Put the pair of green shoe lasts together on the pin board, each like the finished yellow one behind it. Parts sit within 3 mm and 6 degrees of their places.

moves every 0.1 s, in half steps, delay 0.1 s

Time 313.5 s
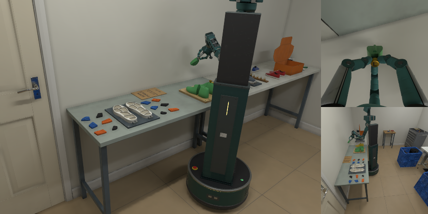C524 R593632817451570552418442501015t500485652i515509652m487507652e632611731

R491504444499552544500m527483480
R498502444496554543500m527483480
R503500447494554542500i473484480m527483480
R507500448491554540500i473484480m527483480
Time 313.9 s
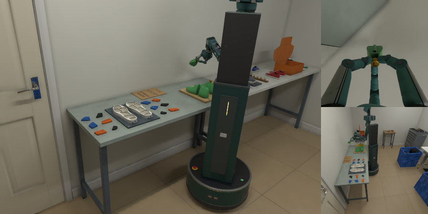C524 R591632806455556570446421528015t500485652i515509652m487507652e637615717

R513500448489556541500i473484480m527483480
R515498447487556540500i473484480m527483480
R517500445484554538500i473484480m527483480
R519502444480554537500i473484480m526483480
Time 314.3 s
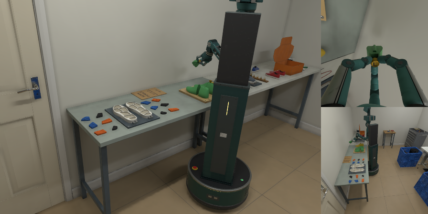C524 R594632795471551581486414550015t500485652i515509652m487507652e643616707

R519502444478554536500i473484480m526483480
R516504443477554534500i473484480m526483480
R513506440474554533500i473484480m526483480
R511506438471554534500i473484480m526483480
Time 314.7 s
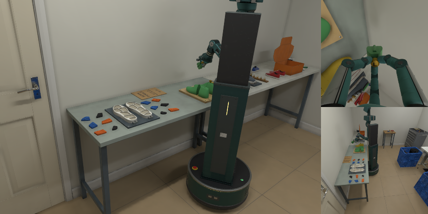C524 R598633783489560580529425560015t500485652i515509652m487507652e647616701

R507506435468554531500i473484480m526483480
R502508432467552529500i473484480m526483480
R497508430464550527500i473484480m526483480
R493506427462550526500i473484480m526483480
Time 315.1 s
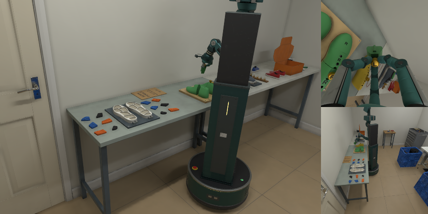C524 R599635766503578562570454554015t500485652i515509652m487507652e650616699

R485502423459548525500i473484480m526483481
R478500421457548523500i473484480m526483481
R474496420454546520500i473484480m526483481
R469494419453544518500i473484480m526483480
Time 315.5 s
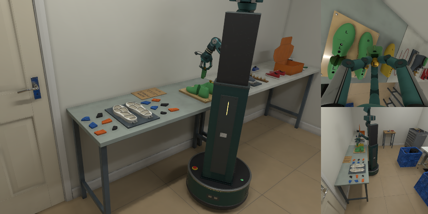C524 R596636751506592538590478539015t500485652i515509652m487507652e649616700

R469492424455540516500i473484480m526483481
R468494430458534513500i473483480m526483481
R476506447467524510500i473483480m526483481
R483518465479516506500i473483480m526483481
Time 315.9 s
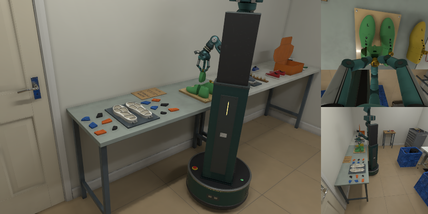C524 R589635735502600507598497517015t500485652i515509652m487507652e648616701

R493516483489508503500i473483480m526483481
Ri473483480m526483481
Ri473483480m526483481
Ri473483480m526483481
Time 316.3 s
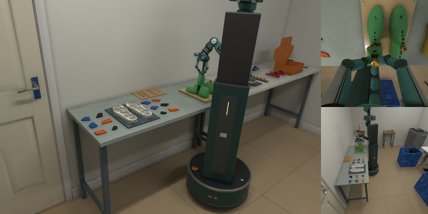C524 R588638731500600499599500512015t500485652i515509652m487507652e650616700

Ri473483480m526483481
R501502502i473483480m526483481
R501504502i473483480m526483481
R501506502499502498500i473483480m526483481
R501506502i473483480m526483481
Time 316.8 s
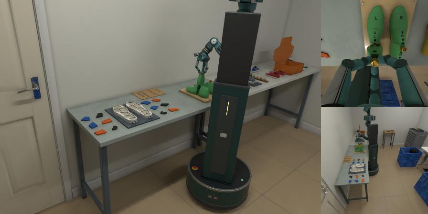C524 R588638732500600499599500512015t500485652i515509652m487507652e650616700

R500508500i473483480m526483481
R500510500i473483480m526483481
R500512500i473483480m526483481
R500512500i473483480m526483481
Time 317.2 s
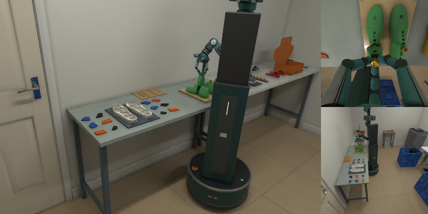C524 R588641732501600499599499512015t500485652i515509652m487507652e650616700

R500512500i473483480m526483481
R500510500i473483480m526483481
R500510500i473483480m526483481
R500510500i473483480m526483481
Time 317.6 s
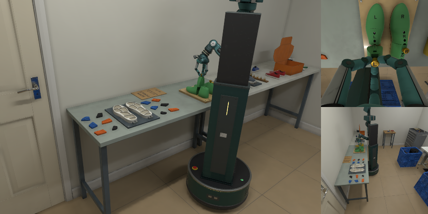C524 R588643732501600499599499512015t500485652i515509652m487507652e652616699

R500510500i473483480m526483481
R502510499i473483480m526483481
R502512499i473483480m526483481
R500512500i473483480m526483481
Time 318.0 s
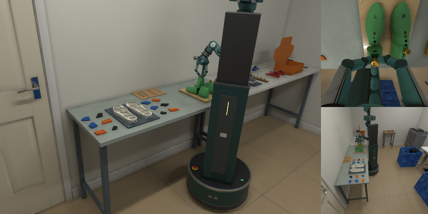C524 R588646732501600499599499511015t500485652i515509652m487507652e653615698

R500510500i473483480m526483481
R500510500i473483480m526483481
R500512500i473483480m526483481
R500512500i473483480m526483481
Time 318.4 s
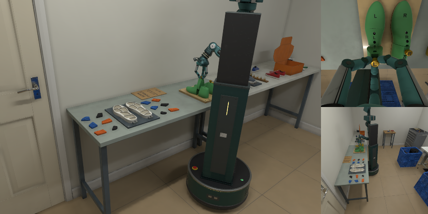C524 R588648732501600499599499512015t500485652i515509652m487507652e654615697

R500510500i473483480m526483481
R500510500i473483480m526483481
R500510500i473483480m526483481
R500510500i473483480m526483481
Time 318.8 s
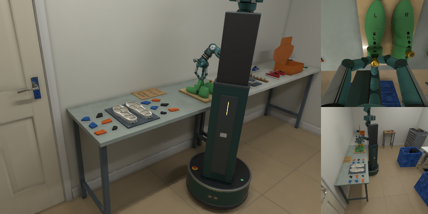C524 R588651732501600499599499511015t500485652i515509652m487507652e654615697

R500512500i473483480m526483481
R500512500i473483480m526483481
R500510500i473483480m526483481
R500510500i473483480m526482481
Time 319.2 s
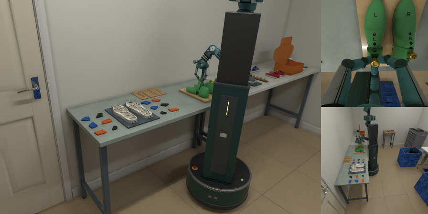C524 R588653732501600499599499512015t500485652i515509652m487507652e655615696

R500512500i473483480m526482481
R500512500i473483480m526482481
R500510500i473483480m526482481
R500510500i473483480m526482481
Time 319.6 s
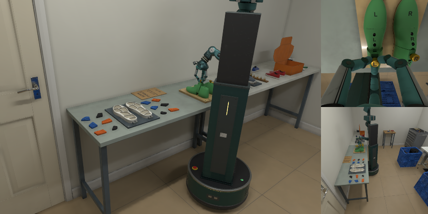C524 R588656732501600499599499512015t500485652i515509652m487507652e655615696

R500510500i473483480m526482481
R502510499i473483480m526482481
R500510500i473483480m526482481
R500512500i473483480m526482481
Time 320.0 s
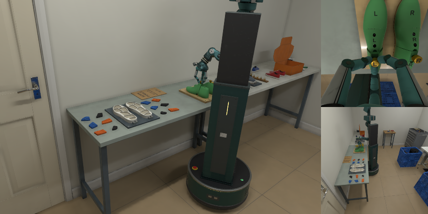C524 R588658732501600499599499512015t500485652i515509652m487507652e656615695

R500512500i473483480m526482481
R500510500i473483480m526482481
R500510500i473483480m526482481
R500508500i473483480m526482481
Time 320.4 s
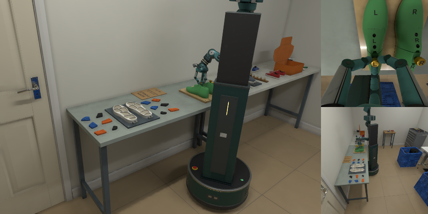C524 R588661732501600499599499512015t500485652i515509652m487507652e656615695

Ri473483480m526482481
Ri473483480m526482481
Ri473483480m526482481
R500502500i473483480m526482481
Rt500512494i485491491m514490492
Rt500499500i499500500m501500500
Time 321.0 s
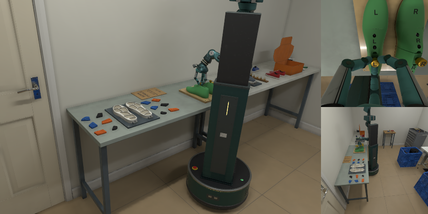C524 R588661732501600499599500512018t500483652i516509652m486508653e657615695

Ri501500500m499500500
R500504500t500499500i501501500m499501500
Rt500499500i501501500m499501500
Rt500498500i502501500m498501500
Rt500491500i508504500m491505499
Rt500486500i512507500m486508499
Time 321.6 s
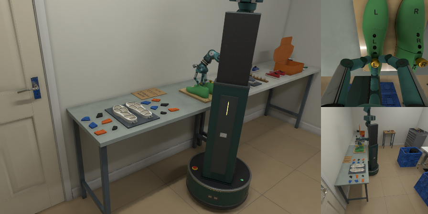C524 R588661732501600499599499512022t500481652i518510652m484509653e657615695

Rt500488500i509505500m489507499
Rt500493500m494504500
hold
hold
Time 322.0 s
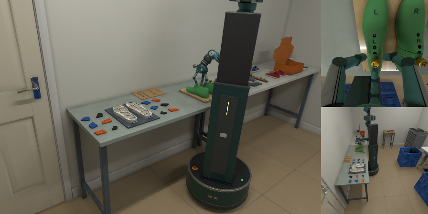C524 R588661732501600499599499512048t500468652i528516652m472516652e657615695

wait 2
R500484500
R500458500
R500436500
R500424500502500501500
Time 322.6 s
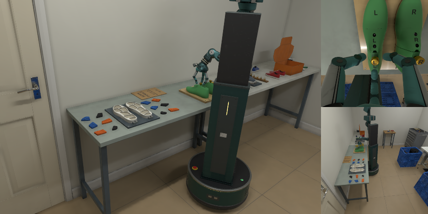C524 R588656732501600499599500512048t500468652i528516652m472516652e655615696

R500424500
R500436500
R500456500
R500480500
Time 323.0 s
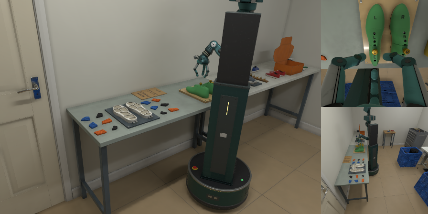C524 R588641732500600500599500511048t500468652i528516652m472516652e651616699

hold
R500500500
hold
hold
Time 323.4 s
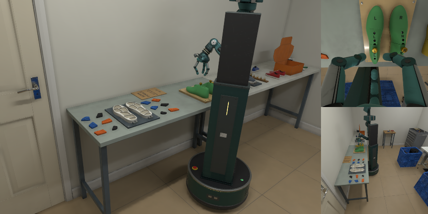C524 R588640732500600500599500512048t500468652i528516652m472516652e651616699

hold
hold
hold
hold
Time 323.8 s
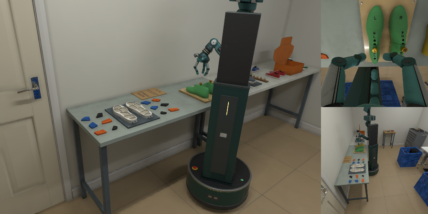C524 R588640732500600500599500512048t500468652i528516652m472516652e651616699

hold
hold
hold
hold
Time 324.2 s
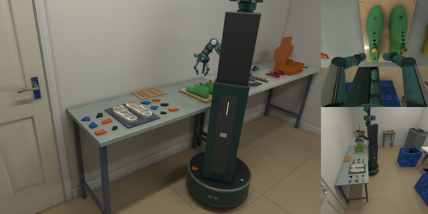C524 R588640732500600500599500512048t500468652i528516652m472516652e651616699

done
